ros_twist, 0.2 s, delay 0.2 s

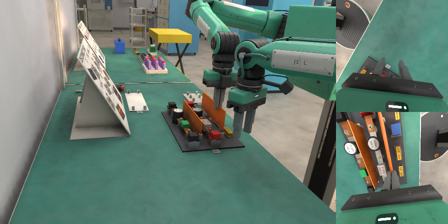R 487 39 902, 1 0 -100, -100 0 -1, 2. L 500 244 907, -1 0 -100, 88 48 0, 40. Base. Camera 863 861 1229, -22 -90 -38, -97 22 4

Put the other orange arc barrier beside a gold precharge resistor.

right_twist: {linear: {x: 0.000, y: -0.001, z: -0.056}, angular: {x: 0.00, y: 0.00, z: 0.00}}
right_gripper: {position: 0.000}
left_twist: {linear: {x: 0.000, y: 0.000, z: 0.000}, angular: {x: 0.00, y: 0.00, z: 0.00}}
left_gripper: {position: 0.040}
cmd_vel: {linear: {x: 0.000, y: 0.000}, angular: {z: 0.00}}
